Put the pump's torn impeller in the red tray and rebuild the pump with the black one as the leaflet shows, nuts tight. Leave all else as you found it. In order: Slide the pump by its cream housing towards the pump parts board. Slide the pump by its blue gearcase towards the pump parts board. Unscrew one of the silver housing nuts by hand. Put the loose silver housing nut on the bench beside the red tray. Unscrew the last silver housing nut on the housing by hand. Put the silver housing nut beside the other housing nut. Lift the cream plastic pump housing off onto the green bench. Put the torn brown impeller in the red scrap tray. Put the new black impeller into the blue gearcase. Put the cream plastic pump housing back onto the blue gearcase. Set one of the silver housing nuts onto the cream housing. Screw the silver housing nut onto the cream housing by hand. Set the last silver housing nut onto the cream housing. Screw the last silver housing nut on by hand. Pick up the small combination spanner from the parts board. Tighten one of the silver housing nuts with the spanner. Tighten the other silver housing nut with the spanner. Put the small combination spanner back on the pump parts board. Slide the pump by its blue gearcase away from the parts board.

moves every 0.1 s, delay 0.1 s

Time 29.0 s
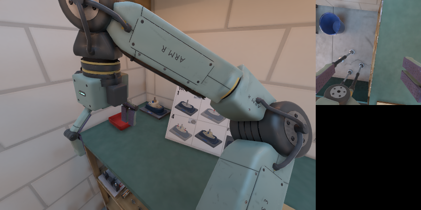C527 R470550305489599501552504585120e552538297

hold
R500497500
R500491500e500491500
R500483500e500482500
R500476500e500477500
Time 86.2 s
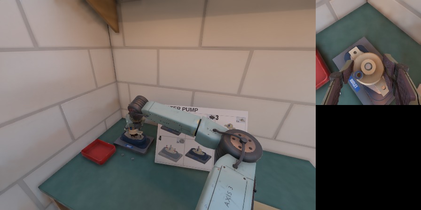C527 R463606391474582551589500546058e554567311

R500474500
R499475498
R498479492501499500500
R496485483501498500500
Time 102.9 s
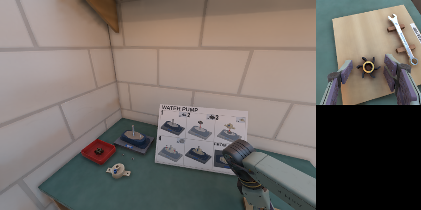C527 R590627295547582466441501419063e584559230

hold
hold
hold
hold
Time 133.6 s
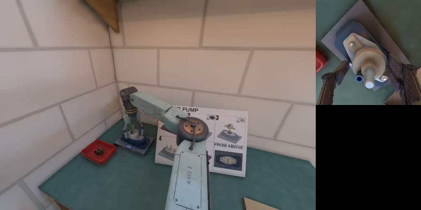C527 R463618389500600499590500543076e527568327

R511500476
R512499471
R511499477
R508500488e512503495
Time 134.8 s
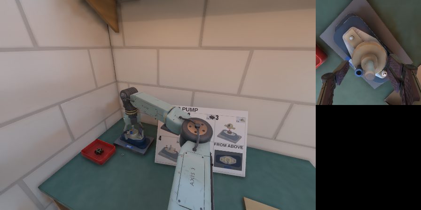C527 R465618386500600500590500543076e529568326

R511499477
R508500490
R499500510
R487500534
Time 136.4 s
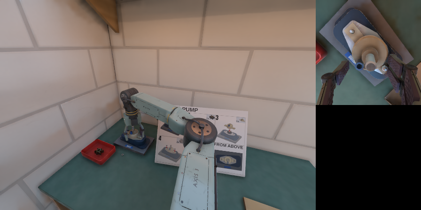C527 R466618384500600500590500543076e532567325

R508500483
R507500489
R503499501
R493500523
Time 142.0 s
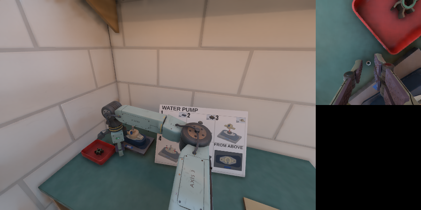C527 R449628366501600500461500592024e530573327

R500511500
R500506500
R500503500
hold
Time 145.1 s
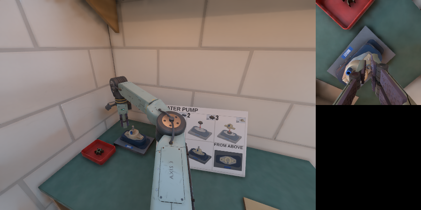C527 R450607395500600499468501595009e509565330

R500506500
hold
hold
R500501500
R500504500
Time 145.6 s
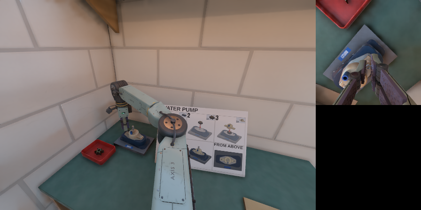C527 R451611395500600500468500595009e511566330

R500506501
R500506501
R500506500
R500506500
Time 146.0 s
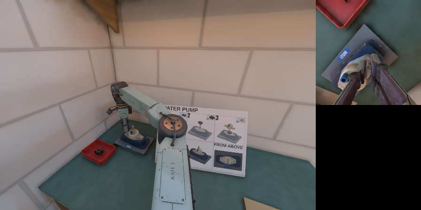C527 R451613395500600500468500595009e511568330

R500506500
R499505500
R500505500
R500504500
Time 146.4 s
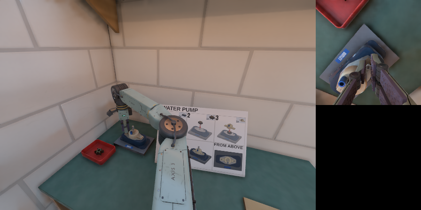C527 R450615395500600500468500595009e511569331

R500502500501501500500
hold
hold
R500501500500500500540
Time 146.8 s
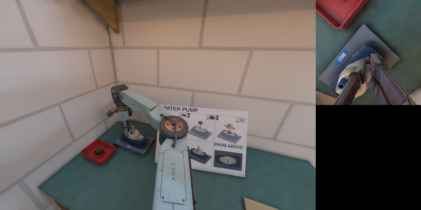C527 R450616395500600500468500595009e512569331

R500501500500500500540
R500501500500500500540
R500500500500500500540
R500500500500500500540
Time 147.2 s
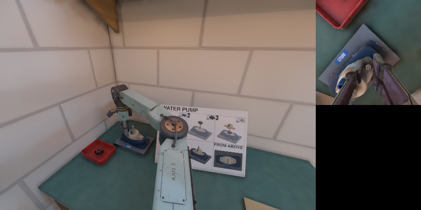C527 R450616395500600500468500595027e512569331

R500500500500500500540
R500500500500499500536
hold
hold
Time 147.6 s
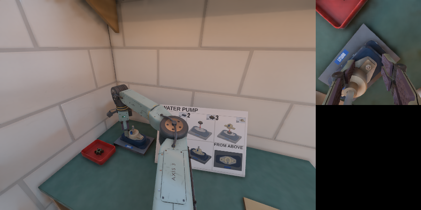C527 R450616395500600500468500595062e512569331

hold
hold
R496502488
R491505472
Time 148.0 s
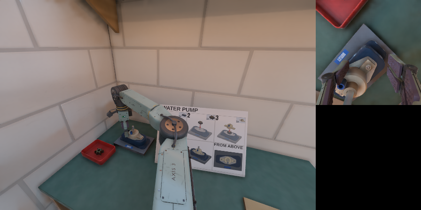C527 R450616395500600500468500595076e513569330

R492505470
R498502482
R509500496
R519500505
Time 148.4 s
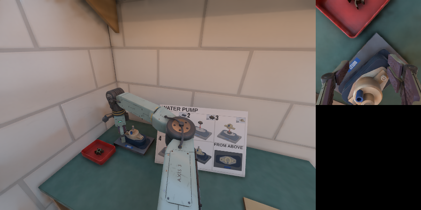C527 R448618386501600501468499595076e518569330

R528500509499501500500
R534499510
R523499508
R510499506
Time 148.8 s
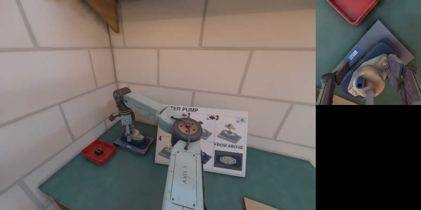C527 R458618389499600500468500595077e524570328

R486500499
R463500490
R463501486
R483500490
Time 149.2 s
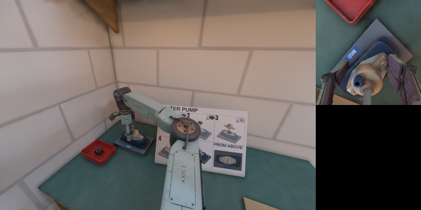C527 R452618388500600500468500595076e520569329

R506500498
R519499505
R528500509
R533499509
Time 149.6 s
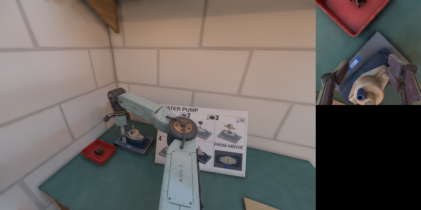C527 R451618386500600500467500594076e520569329

R523499508
R511499507
R486500498
R462501489
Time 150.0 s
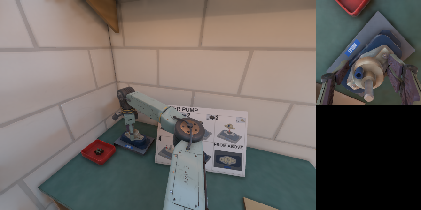C527 R459618390500600500468500595076e524569328

R462500486
R481500490
R507500499
R520500505
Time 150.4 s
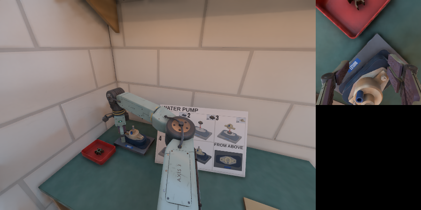C527 R448618386500600500468500595076e518569329

R528500508e518505496
R532500509
R524499508
R511500507
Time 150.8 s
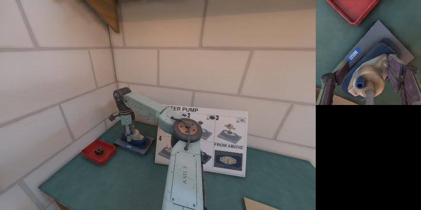C527 R457618388499600500467500595077e523570328

R486499499
R462500489
R463500486
R483500490
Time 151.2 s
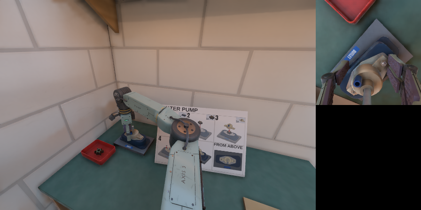C527 R452618388500600500468500595076e520570329

R507500499
R520500505
R528500509
R531500509
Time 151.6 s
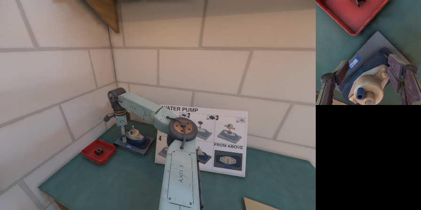C527 R452618387500600500467500595076e522570329

R524500508
R509500506
R486499498
R462500489
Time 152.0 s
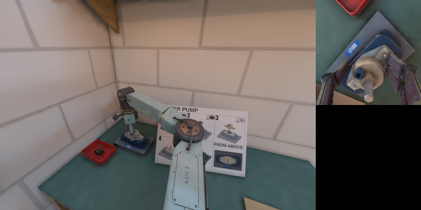C527 R459618390500600500468500595076e524570328

R463500486
R482500490
R507500499
R520500505
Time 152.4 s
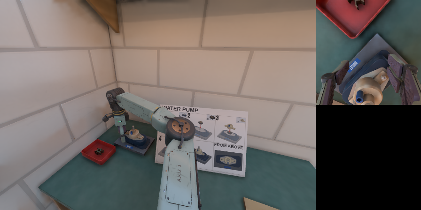C527 R448618386501600500468500595076e518570330

R527500509
R531500509
R522500508
R511500507
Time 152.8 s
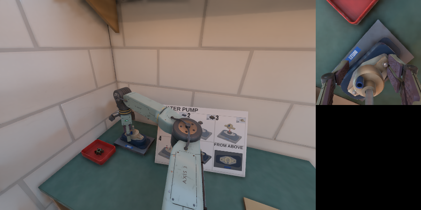C527 R457618389499600500467500595077e523570328

R486500498
R462500489
R463500486
R483500490
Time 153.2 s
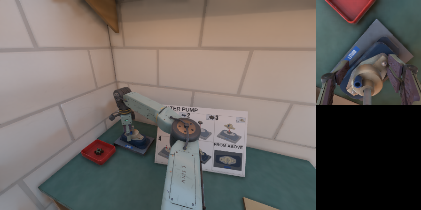C527 R452618388500600500468500595076e520570329

R507500499
R520499505
R527500508
R531500509
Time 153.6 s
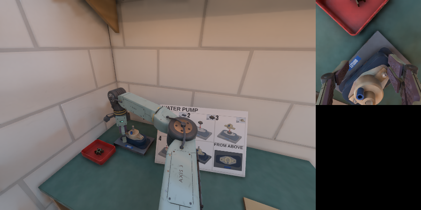C527 R453618387500600500468500595077e522570329

R523500508
R511499507
R485500498
R462500489
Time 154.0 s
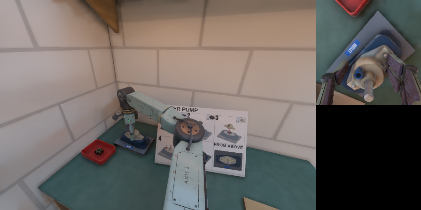C527 R459618390500600500468500595076e524570328

R462500488
R482500494
hold
hold
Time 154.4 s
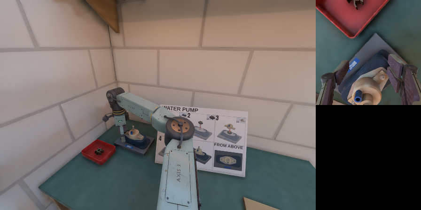C527 R448618387501600500468500595076e517569330

R500489500
R501478499500500500460
R505466495500500500460
R512462490500501500460
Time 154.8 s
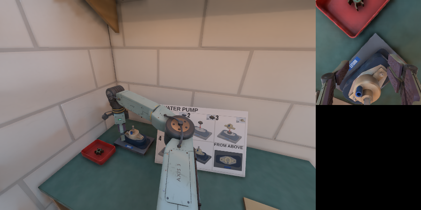C527 R448612386500600500468500595074e517565329

R521465481500502500460
R529473474500502500462
R529485474500502500500
R528497475499502500500
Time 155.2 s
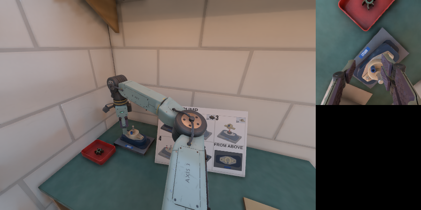C527 R457599378500600501470499595042e529559324

R533506470499503500500e541507484
R540509464499504500500e548509478
R546511459499504500500e553503468
R547512457499504500500e551493460
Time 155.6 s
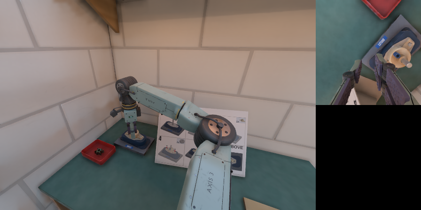C527 R472601365500600501475499597026e548561314

R547512457499504500500e549495456
R548512456498504500500e547502454
R547513457498503500500
R547513457499503500500
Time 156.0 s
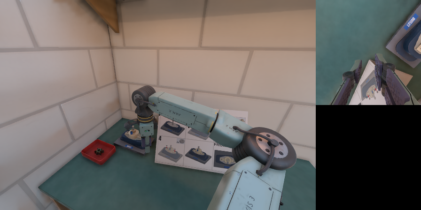C527 R492606347500600501480499598026e568561295

R546512458499504500500
R547512457499504500500e532505438
R547512457499504500500e526498431
R547512456499504500500e522505429
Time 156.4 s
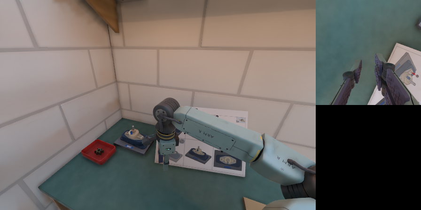C527 R509610332500600501485499599026e580565277

R546512458499504500500e517516432
R548513457499504500500e512519426
R547512458499504500500e502505422
R544511459499503499500e495504426
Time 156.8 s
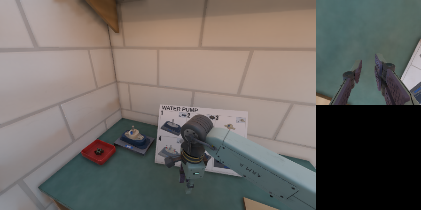C527 R528615314499600501490499600026e588569246

R536509467499503499500e493509443
R526507476
R514503488499501500500
R505502495
